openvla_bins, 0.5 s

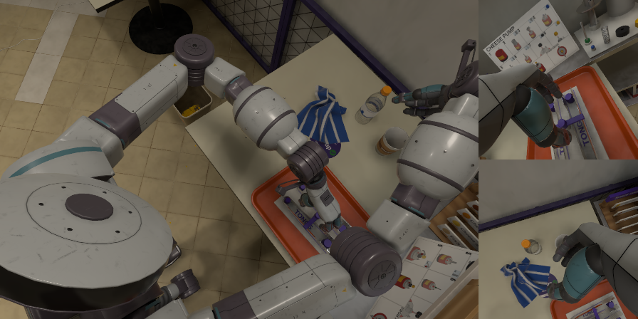R 480 -161 898, -56 -5 82, 80 22 56, 46, tips 21 25 153, 34 91 155, 9 91 154. L 240 172 990, -2 34 94, -71 -67 23, 70, tips 21 -13 153, 34 -103 154, 9 -103 154. Base. Camera 1884, 3 -33 -94

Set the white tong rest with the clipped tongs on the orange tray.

128 128 128 128 128 128 99 128 128 128 128 128 128 128 128 128 77 132 90 128 128 128 150 128 128 128 128 128 128 128 128 128 128 128 128
